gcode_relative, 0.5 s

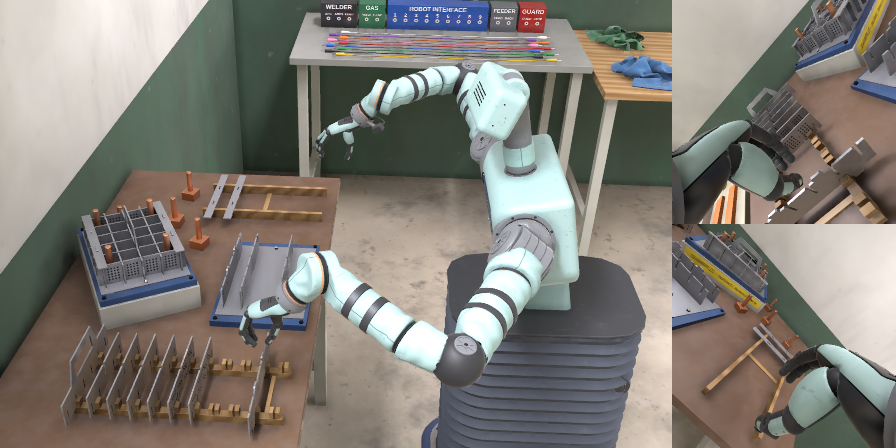R 496 -319 168, 14 0 -99, 99 0 14, 52, tips 13 7 105, 18 72 105, 3 72 105. L 583 376 118, 9 0 -100, -100 -4 -9, 14, tips 13 -26 104, 18 -53 105, 3 -52 106. Base. Camera 352 1553 1105, 6 -85 -52, -100 -8 0

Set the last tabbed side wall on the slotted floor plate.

T1 G91 G1 X-0.1 Y0.4 Z0.2 A0.0 B0.0 C0.0 S52.3
T2 G91 G1 X0.2 Y28.0 Z-17.0 A0.0 B0.0 C0.0 S13.9
